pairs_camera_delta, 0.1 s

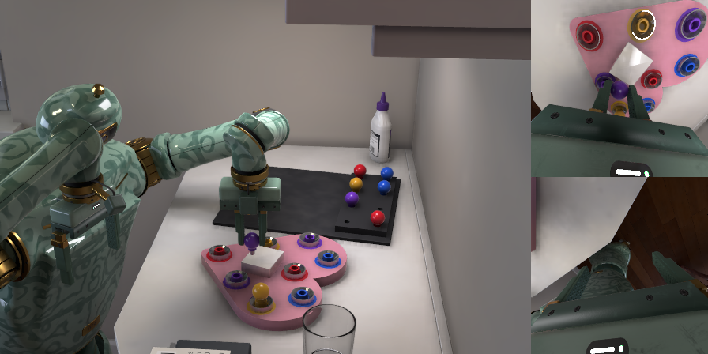R -293 137 1192, 0 90 44, -46 40 -80, 110. L -26 117 1355, 2 89 46, 100 2 -8, 29. Base. Camera 808, -1 -90 -44

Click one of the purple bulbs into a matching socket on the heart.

R: position x=+0 y=+0 z=+0 rotation rx=+0.0 ry=+0.0 rz=-0.1 | L: position x=-27 y=+21 z=-18 rotation rx=-0.3 ry=-0.1 rz=+0.3 grip=-12 | base forward=+0 left=+0 turn_left=+0.0
